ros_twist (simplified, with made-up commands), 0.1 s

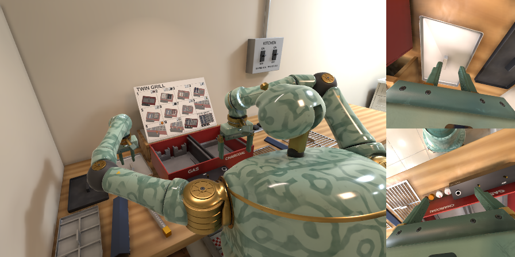R 379 55 192, 0 0 -100, -18 98 0, 110. L 603 503 76, 17 4 -99, -33 94 -1, 40. Base. Camera -231 314 606, 89 -14 -43, -18 -98 -4

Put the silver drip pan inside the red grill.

right_twist: {linear: {x: 0.000, y: 0.000, z: 0.000}, angular: {x: 0.00, y: 0.00, z: 0.00}}
right_gripper: {position: 0.110}
left_twist: {linear: {x: 0.068, y: -0.031, z: 0.004}, angular: {x: 0.00, y: 0.00, z: 0.00}}
left_gripper: {position: 0.040}
cmd_vel: {linear: {x: 0.000, y: 0.000}, angular: {z: 0.00}}
